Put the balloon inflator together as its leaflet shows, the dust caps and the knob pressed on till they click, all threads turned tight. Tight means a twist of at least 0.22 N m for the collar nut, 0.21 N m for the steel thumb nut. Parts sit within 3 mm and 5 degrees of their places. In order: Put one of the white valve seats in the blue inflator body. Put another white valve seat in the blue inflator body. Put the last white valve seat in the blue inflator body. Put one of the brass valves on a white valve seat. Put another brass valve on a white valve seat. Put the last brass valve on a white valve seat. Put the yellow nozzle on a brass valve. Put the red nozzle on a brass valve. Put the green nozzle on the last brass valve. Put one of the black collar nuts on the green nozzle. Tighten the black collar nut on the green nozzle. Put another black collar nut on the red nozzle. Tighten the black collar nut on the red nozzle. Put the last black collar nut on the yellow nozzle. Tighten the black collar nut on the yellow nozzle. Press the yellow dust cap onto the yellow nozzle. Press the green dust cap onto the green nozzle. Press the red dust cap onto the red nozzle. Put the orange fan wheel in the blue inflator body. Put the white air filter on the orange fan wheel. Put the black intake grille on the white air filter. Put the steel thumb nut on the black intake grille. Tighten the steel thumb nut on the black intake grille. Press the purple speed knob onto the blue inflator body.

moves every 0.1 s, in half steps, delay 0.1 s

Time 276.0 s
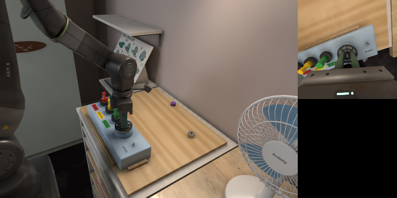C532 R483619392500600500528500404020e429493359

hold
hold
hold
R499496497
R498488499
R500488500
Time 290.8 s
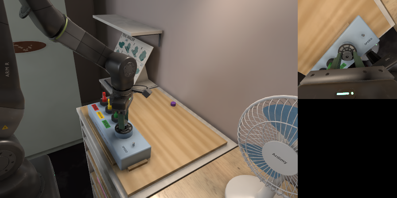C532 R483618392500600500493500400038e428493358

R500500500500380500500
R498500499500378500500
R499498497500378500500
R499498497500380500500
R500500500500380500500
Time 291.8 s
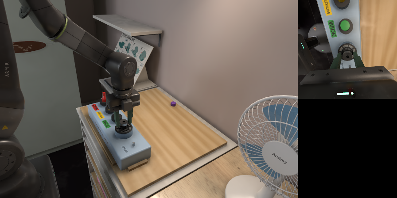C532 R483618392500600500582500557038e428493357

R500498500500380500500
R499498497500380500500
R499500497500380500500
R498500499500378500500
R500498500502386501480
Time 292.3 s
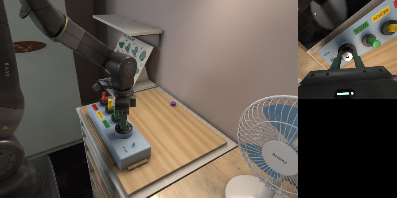C532 R483618392500600500485500599038e428493358

R501498498502430501500
R499500497500474500500
R498500499
hold
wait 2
R498500499500550500500
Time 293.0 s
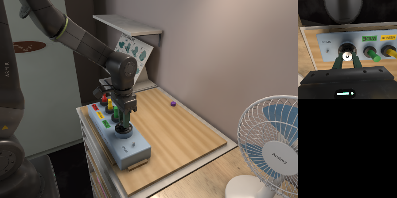C532 R483618392500600500444500583029e428493358

R498500499500600500500
R498500499500620500500
R498500499500620500500
R498500499500622500500
R498500499500622500500
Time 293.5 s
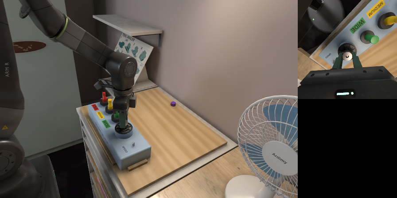C532 R483618392500600500521500598029e428493357

R498500499500620500500
R498500499500620500500
R498500499500622500500
R498500499500622500500
R498500499500620500500
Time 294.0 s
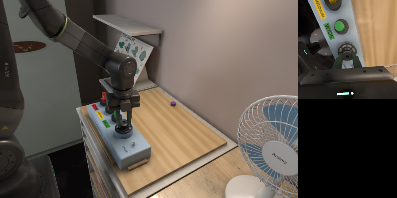C532 R483618392500600500597500523029e428493357

R498500499500620500500
R500500500500622500500
R500500500500622500500
R500500500500622500500
R500500500500620500500
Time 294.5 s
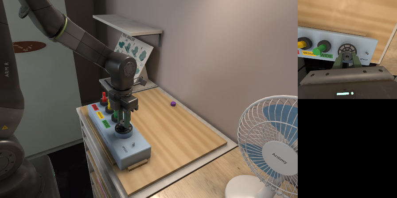C532 R483618392500600500563500422029e428493357

R500500500500620500500
R500500500500620500500
R500500500500622500500
R500500500500622500500
R500500500500622500500
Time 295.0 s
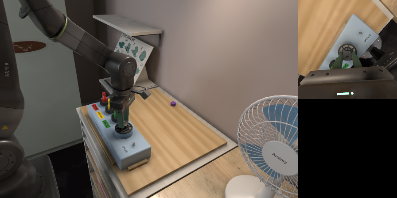C532 R483618392500600500457500410029e428493358

R501500498500620500500
R499500497500620500500
R499500497500622500500
R499500497500622500500
R499500497500612500510
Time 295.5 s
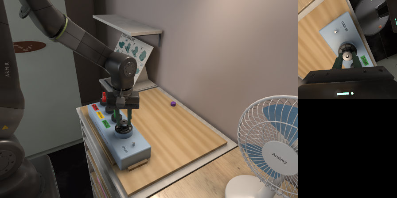C532 R483618392500600500400500499029e428493358

R499500497500570500500
R498500499500526500500
hold
hold
R499500497500500500500
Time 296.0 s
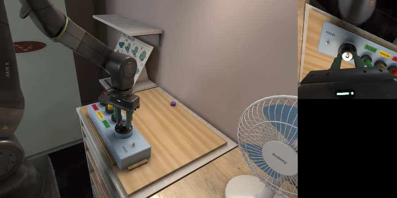C532 R483618392500600500414500551039e428493358

hold
hold
R500498500
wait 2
R498500499500450500500
R498500499500400500500
R498500499500382500500
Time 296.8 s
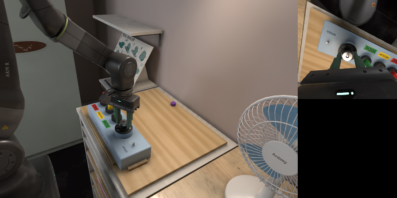C532 R483618392500600500408500539039e428493358

R501498498500380500500
R501498498500378500500
R500498500500378500500
R498500499500380500500
R498500499500380500500
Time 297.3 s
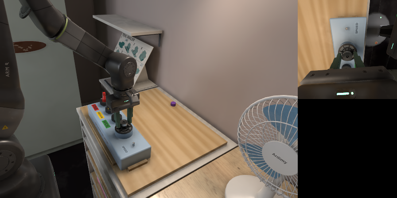C532 R483618392500600500425500434039e428493358

R499500497500380500500
R501498498500380500500
R501498498500378500500
R498500499500378500500
R498500499500380500500
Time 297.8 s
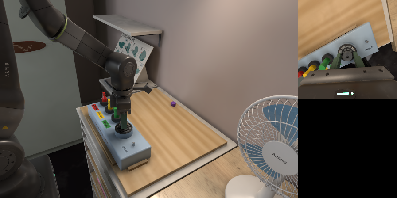C532 R483618392500600500526500404039e428493358

R498498499500380500500
R498498499500380500500
R500500500498380499500
R501500498498378499500
R499500497500378500500
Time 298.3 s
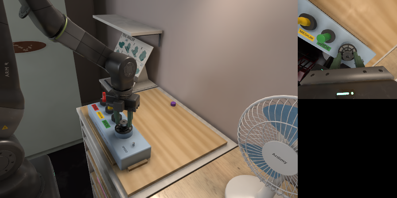C532 R483618392500600500598500481039e428493358

R498498499500380500500
R498498499500380500500
R500500500500380500500
R501500498500380500500
R501500498500378500500
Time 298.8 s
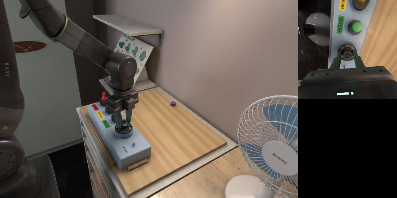C532 R483618392500600500559500580039e428493358

R498498499500378500500
R498498499500380500500
R498500499500388500480
R499500497500428500500
hold
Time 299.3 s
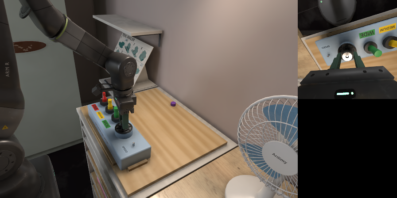C532 R483618392500600500455500589039e428493358

hold
hold
hold
hold
hold
R500500500500550500500
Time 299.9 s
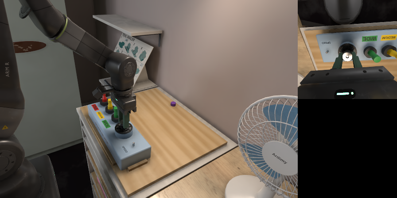C532 R483618392500600500445500584029e428493358

R500500500502598501500
R500500500500618500500
R500500500500620500500
R500500500501620498500
R500500500500620500500
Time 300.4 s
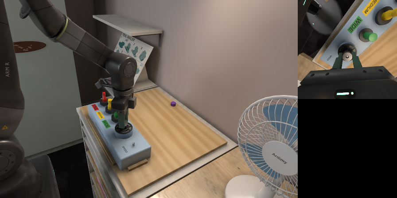C532 R483618392500600500533500595029e429493358

R500500500500622500500
R501500498501622498500
R501500498500620500500
R499500497500620500500
R499500497501620498500
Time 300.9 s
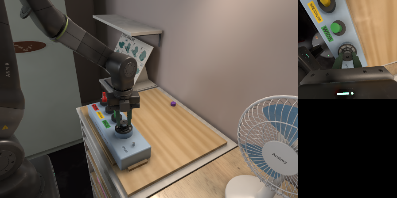C532 R483618392500600500599500512029e429493358

R499500497500620500500
R499500497500622500500
R499500497500622500500
R498500499500620500500
R498500499500620500500
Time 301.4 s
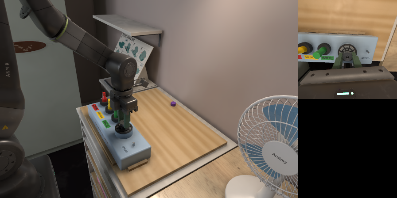C532 R483618392500600500554500416029e429493358

R498500499500620500500
R498500499500622500500
R498500499500622500500
R498500499500620500500
R498500499500620500500
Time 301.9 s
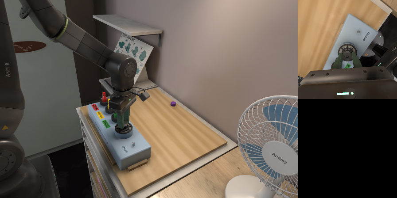C532 R483618392500600500448500415029e429493358

R498500499500620500500
R498500499500620500500
R498500499500622500500
R498500499500622500500
R500500500500612500510
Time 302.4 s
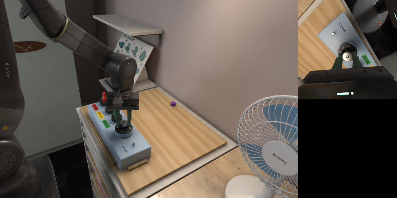C532 R483618392500600500400500510029e429493358

R500500500500570500509
R500500500500526500500
hold
R498498499
hold
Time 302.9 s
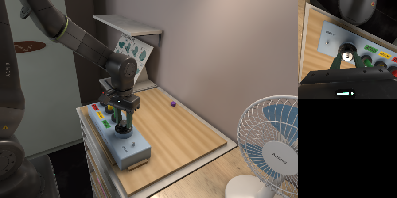C532 R483618392500600500413500550038e429493358

hold
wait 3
R500500500500452500500
R500500500500402500500
R499500497500380500500
R499498497500378500500
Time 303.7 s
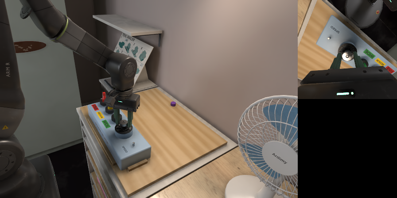C532 R483618392500600500401500517038e429493358

R498498499500380500500
R498500499500380500500
R499500497500380500500
R501498498500380500500
R500498500500378500500
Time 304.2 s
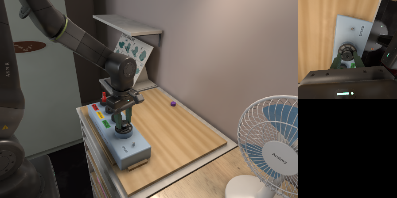C532 R483618392500600500442500419038e428493358

R498500499500378500500
R498500499500380500500
R499500497500380500500
R501498498500380500500
R500498500498378499500
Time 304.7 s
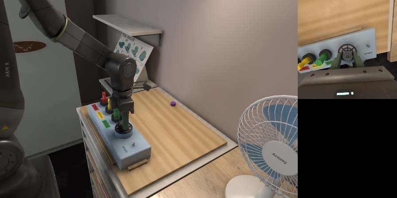C532 R483618392500600501548500412038e428493358

R498500499498378499500
R498500499500380500500
R501500498500380500500
R501498498500380500500
R498498499500380500500
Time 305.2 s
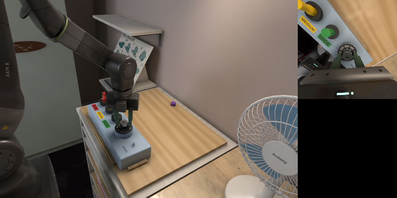C532 R483618392500600500600500505038e429493358

R498498499500378500500
R498500499500378500500
R500500500500380500500
R500500500500380500500
R499500497500378500500
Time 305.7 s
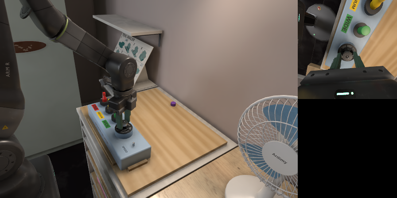C532 R483618392500600500539500592038e429493358

R499500497501378498500
R498498499501388498480
R498498499500430500500
R500498500500474500500
R501500498
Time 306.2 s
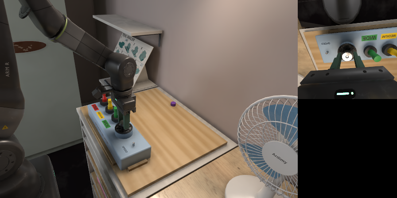C532 R483618392500600500446500584038e428493358

hold
hold
hold
hold
R498500499500550500500
R498500499500600500500
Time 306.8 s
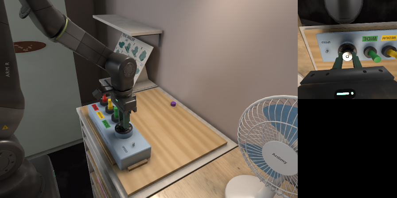C532 R483618392501600500447500585028e428493358

R498500499500620500500
R498500499502620501500
R498500499502620501500
R498500499500622500500
R498500499500622500500
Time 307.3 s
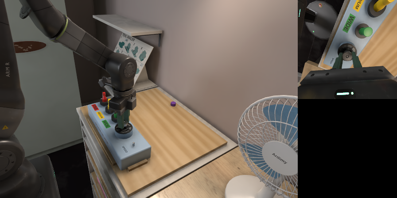C532 R483618392500600500552500585028e429493358

R498500499502620501500
R498500499502620501500
R498500499500622500500
R498500499500622500500
R498500499500620500500
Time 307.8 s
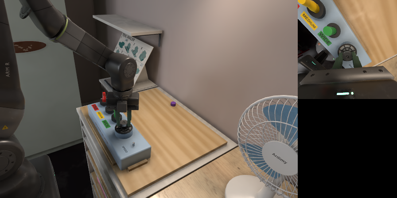C532 R483618392500600500599500490028e429493358

R500500500500620500500
R500500500500622500500
R500500500500622500500
R500500500500620500500
R500500500500620500500
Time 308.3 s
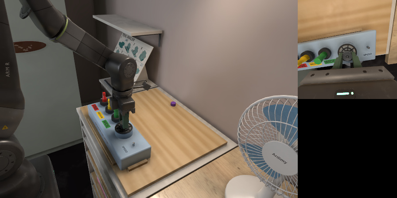C532 R483618392500600500534500406028e429493358

R500500500500622500500
R500500500500622500500
R500500500500620500500
R500500500500620500500
R500500500500622500500
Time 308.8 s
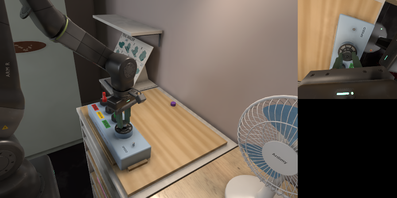C532 R483618392500600500430500428028e429493358

R498500499500622500500
R499500497500620500500
R499500497500620500500
R499500497500614500510
R498500499500572500500
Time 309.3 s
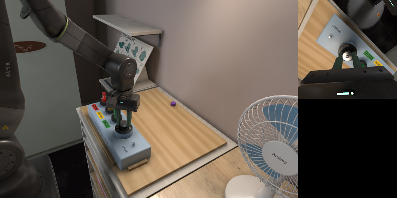C532 R483619392500600500405500531028e429493358

R498500499500526500500
hold
hold
hold
R501498498500450500500
R501498498500400500500
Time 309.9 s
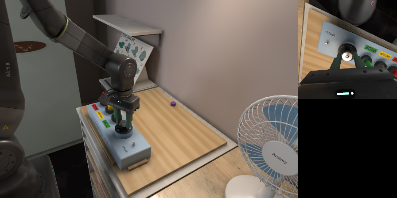C532 R483619392500600500414500550038e429493358

R498500499500382500500
R498500499500380500500
R498500499500378500500
R501498498500380500500
R501498498500380500500
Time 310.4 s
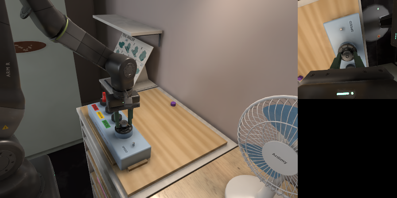C532 R483619392500600500412500452038e429493358

R498500499500380500500
R498500499500378500500
R498500499500378500500
R501498498500380500500
R499498497500380500500
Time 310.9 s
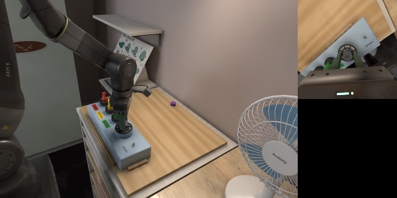C532 R483619392500600500505500400038e429493358

R498498499500380500500
R498500499500380500500
R500500500500378500500
R501500498500378500500
R501500498500380500500
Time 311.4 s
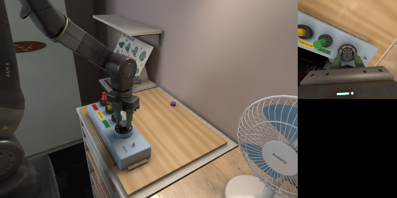C532 R483619392500600501592500461038e429493358

R498498499500380500500
R498498499501380498500
R498500499501378498500
R499500497498378499500
R500498500498380499500
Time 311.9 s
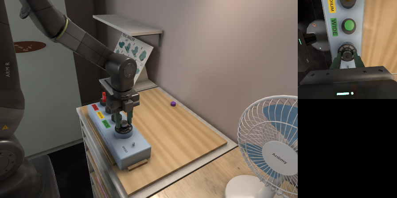C532 R483619392500600501575499566038e429493358

R500498500500380500500
R498500499500380500500
R499500497500380500500
R499500497500386500462
R501498498500428500500
